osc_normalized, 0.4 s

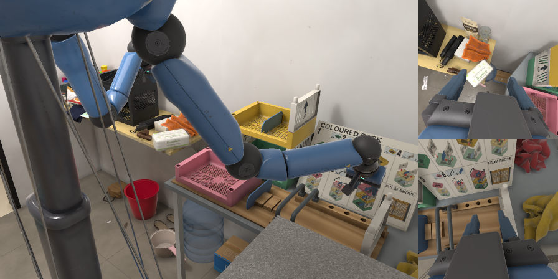R 566 -578 1023, 57 2 -82, 2 -100 -1, 44. L 592 361 1172, 64 9 -77, 14 -99 0, 94. Base. Camera -412 -775 1624, 68 58 -45, 65 -76 0

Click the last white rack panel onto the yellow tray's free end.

[-0.243, -0.332, -0.150, 0.001, -0.033, 0.003, 0.05, 0.000, 0.000, 0.000, 0.000, 0.000, 0.000, -1.00, 0.000, 0.000, 0.000]
